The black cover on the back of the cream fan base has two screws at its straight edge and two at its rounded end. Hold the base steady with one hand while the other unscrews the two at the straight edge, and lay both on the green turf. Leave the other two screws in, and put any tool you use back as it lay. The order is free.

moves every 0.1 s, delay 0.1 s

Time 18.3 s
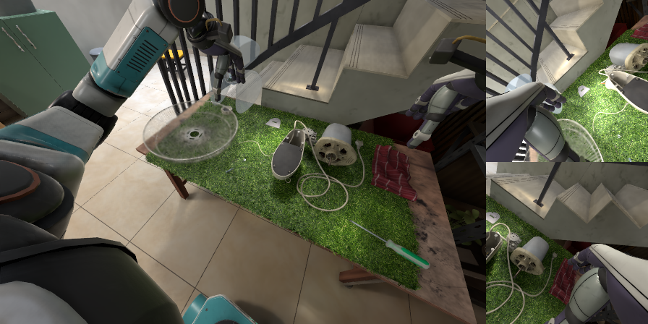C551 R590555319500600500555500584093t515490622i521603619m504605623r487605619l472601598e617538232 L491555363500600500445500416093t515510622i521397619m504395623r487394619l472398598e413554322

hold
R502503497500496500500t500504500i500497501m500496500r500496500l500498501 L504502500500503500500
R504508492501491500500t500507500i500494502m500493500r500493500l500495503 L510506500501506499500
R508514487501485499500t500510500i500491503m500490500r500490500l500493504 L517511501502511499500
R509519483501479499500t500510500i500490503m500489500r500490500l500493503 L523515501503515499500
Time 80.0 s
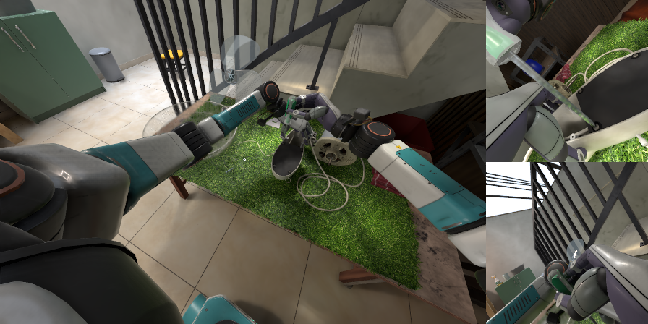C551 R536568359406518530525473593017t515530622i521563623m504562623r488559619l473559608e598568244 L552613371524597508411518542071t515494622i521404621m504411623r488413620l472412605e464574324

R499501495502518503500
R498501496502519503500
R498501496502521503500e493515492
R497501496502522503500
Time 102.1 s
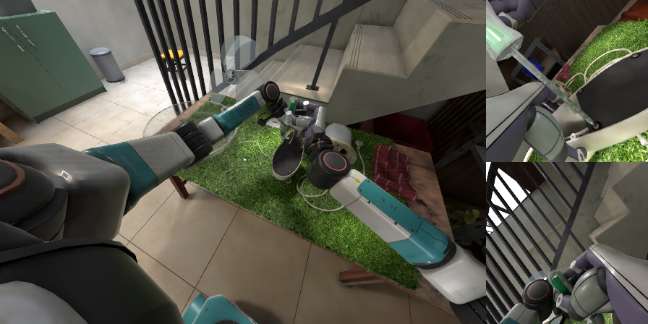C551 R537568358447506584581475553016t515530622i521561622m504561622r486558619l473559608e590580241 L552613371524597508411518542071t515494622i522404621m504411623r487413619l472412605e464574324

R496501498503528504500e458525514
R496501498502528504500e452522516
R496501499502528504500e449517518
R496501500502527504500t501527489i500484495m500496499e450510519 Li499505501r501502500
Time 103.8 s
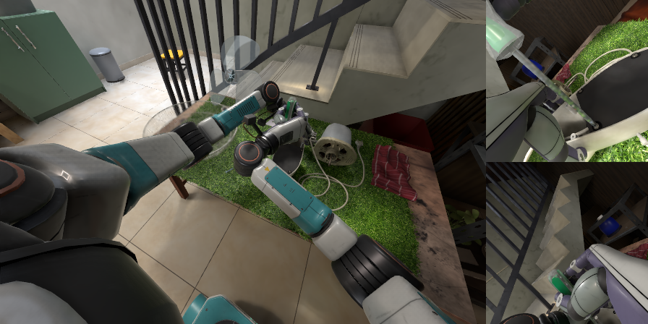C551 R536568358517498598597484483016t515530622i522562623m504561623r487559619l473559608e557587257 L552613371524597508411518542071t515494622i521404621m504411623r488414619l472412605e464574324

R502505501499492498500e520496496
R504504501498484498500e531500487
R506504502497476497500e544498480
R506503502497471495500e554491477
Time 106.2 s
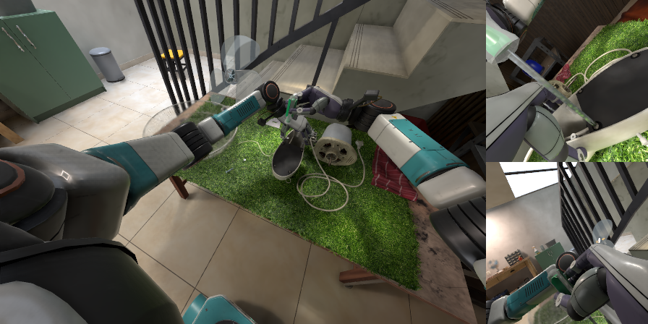C551 R536568360404525484478476595016t516530622i521561623m504560623r488559618l473559608e585557265 L552613371524597508411518542071t515494622i521404621m504412623r488414619l472412605e464574324

R501502496501517502500
R501502496502520503500 L501500499
R500501496502520503500 L500500499
R500501496502519503500
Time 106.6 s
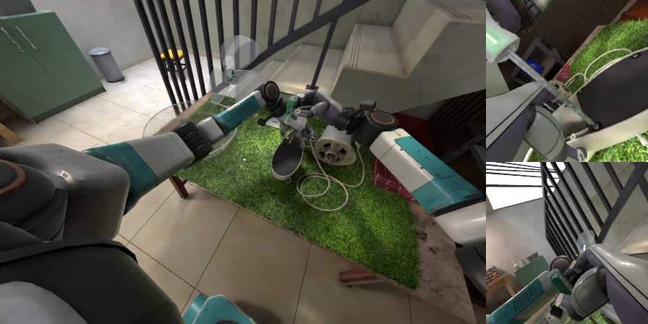C551 R536568359403521513508474596016t515530622i521561623m504561623r487559619l473559608e595567250 L552613371524597508411518542071t515494622i521404621m504412623r488414619l472412605e464575324

R500501496502518503500
R500501496502517503500 L500500500
R500501496502518503500
R499501496502519503500
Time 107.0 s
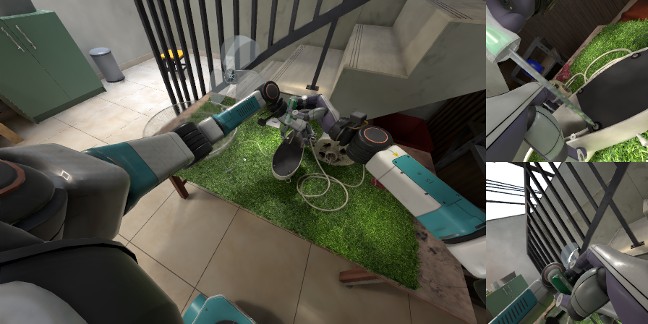C551 R536568359409516539534473590016t515530622i521561623m504561623r487559619l473559608e598570242 L552613371524597508411518542071t515494622i521404621m504412623r488414619l472412605e464575324

R499501497502520503500
R498501497502521503500
R498501496502522503500
R497501496503524503500e486517500
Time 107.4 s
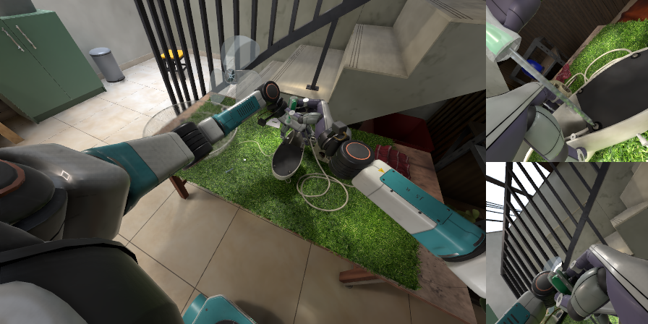C551 R537568359425511565561473575016t515530622i521561623m504561623r487559619l473559608e598573240 L552613371524597508411518542071t515494622i521404621m504412623r488414619l472412605e464575324

R497501496503526504500e478522504
R496501496503527504500
R497501497502527504500
R496501497502528504500e457526513
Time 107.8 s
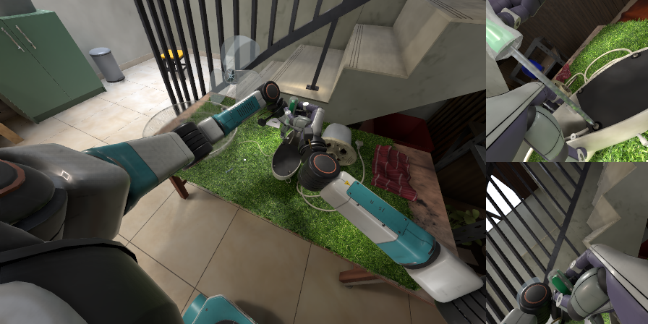C551 R536568358455505589586476545016t515530622i521561623m504561623r487559619l473559608e586583242 L552613371524597508411518542071t515494622i521404621m504411623r488414619l472412605e464575324

R495501497503529504500e452521517
R495501498503529504500e449516519 L500500500
R497501499503527504500e451511519 L500500500
R498501500502524504500e459501522
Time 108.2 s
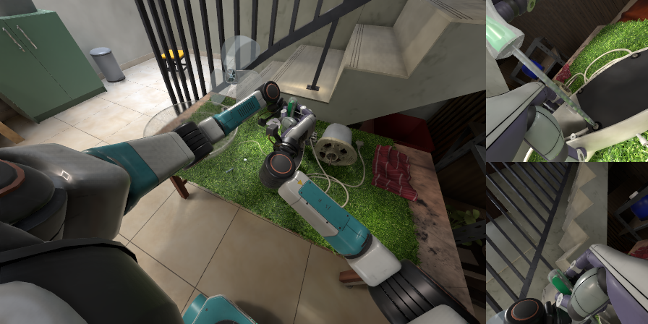C551 R536568358490500599597480510016t515530622i521561623m504561623r487559619l473559608e571589248 L552613371524597508411518542071t515494622i521404621m504411623r488414619l472412605e465574324

R497501500502520503500e471492523
R497501500501516502500e480489520
R499501500500509501500
R499501500500503500500
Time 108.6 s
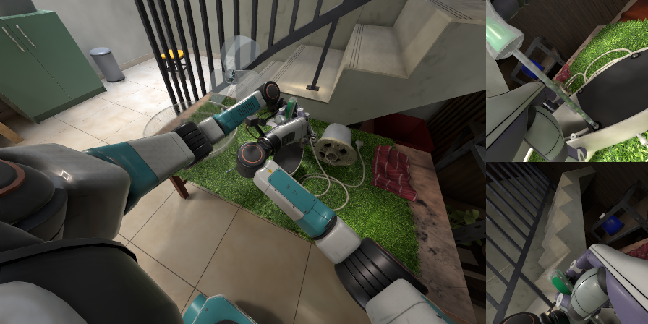C551 R536568357516498599597484484016t515530622i521561623m504561623r487559619l473559608e558588256 L552613371524597508411518542071t515494622i521404621m504411623r488414619l472412605e465574324

hold
L500500500
hold
R500501501 L500500500
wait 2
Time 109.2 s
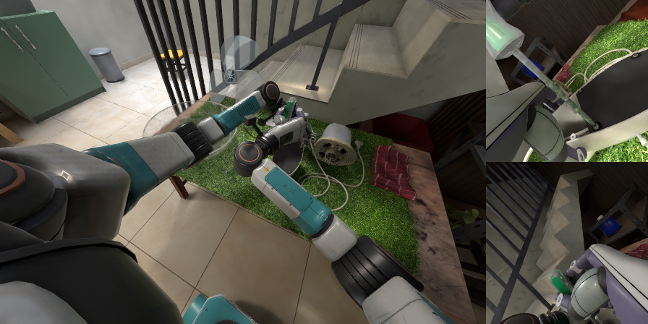C551 R536568358517498598597484483016t515530622i521561623m504561623r487559619l473559608e557587257 L552613371524597508411518542071t515494622i521404621m504411623r488414619l472412605e464575324

R500503501e503497502
R501505501500499499500e507495503
R503505500499493498500e520497497
R504504501498484498500e532500487
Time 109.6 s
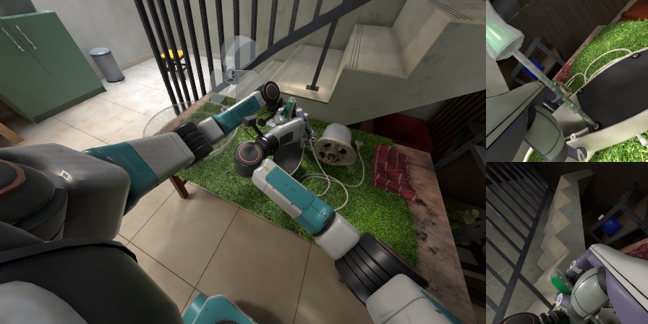C551 R536568358515497599597483484016t515530622i521561623m504561623r487559619l473559608e558586258 L552613371524597508411518542071t515494622i521404621m504411623r488414619l472412605e465575324

R506504502497476496500e544498480 L500500500
R506503502497471495500e553491477
R506504502496468495500e553489473
R505504503496466494500e544493468
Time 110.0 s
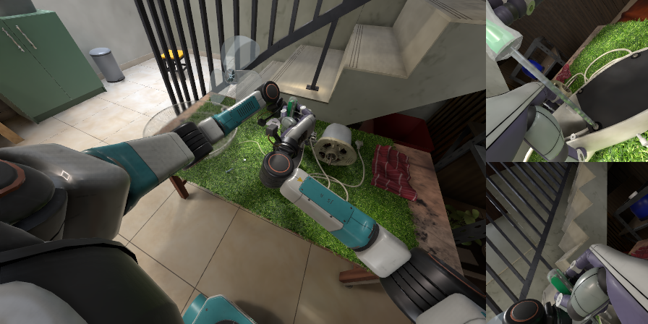C551 R536568358479501598595478520016t516530622i521561623m504560623r487559619l473559608e575584251 L552613371524597508411518542071t515494622i521404621m504411623r488414619l472412605e464575324

R505504503497466494500e534496469
R504503503497466495500e531490476
R504503503497467495500
R504503503497469495500t499527488m500496498r500499500
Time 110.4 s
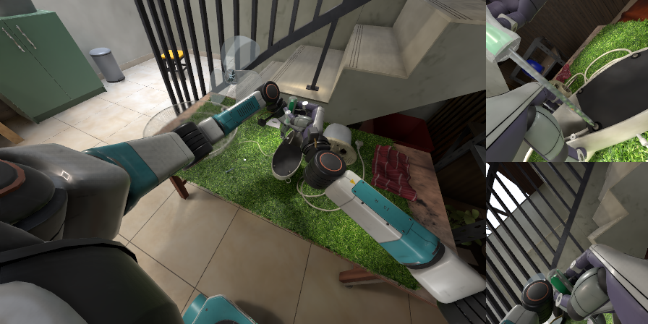C551 R536568359436508577573473563015t516530622i521561623m504560623r487559618l473559608e591581240 L552613371524597508411518542071t515494622i521404621m504411623r488414619l472412605e464575324

R503503503497472495500
R502504503497474495500
R502504503497475495500
R502504503498476496500 Lt502485499i501505501m499507499r499501500
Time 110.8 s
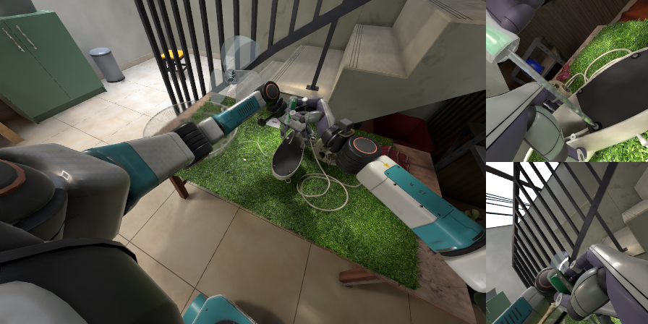C551 R536568360410516541536472589015t516530622i521561623m504560622r487559619l473559608e598571242 L552613371524597508411518542071t515494622i521404621m504412623r488414619l472412605e464575324

R501504503498477496500
R500505503498478496500e488490523
R499505502498477496500e484488529
R499505503497476495500e479482535
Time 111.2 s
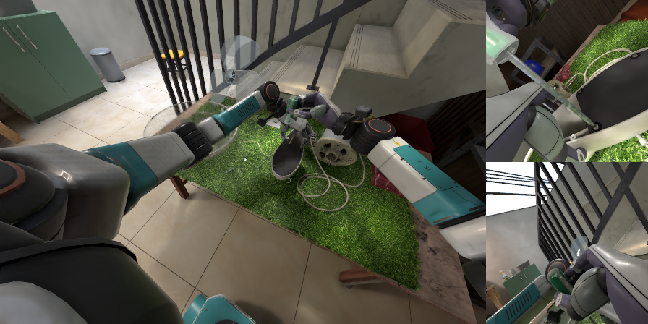C551 R536568360403521509504474596015t516530622i521561623m504560622r487559619l473559608e593566252 L552613371524597508411518542071t514494622i521404621m503412623r487414619l472412605e464575324

R500505503498477495500 L500500500
R501504502498481496500 L500500500
R501502500499489498500 L501500500
R500501498
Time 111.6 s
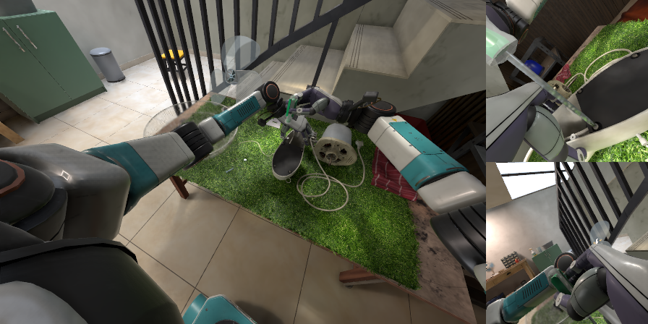C551 R536568360404525484478477595015t516530622i521561623m504560622r487559619l473559608e584558265 L553613371524597508411518542071t515494622i521404621m503412623r487414619l472412605e465574324

R500501497500505500500
R499501497501512501500 L499500500
R500502496502516502500
R500501496502519503500
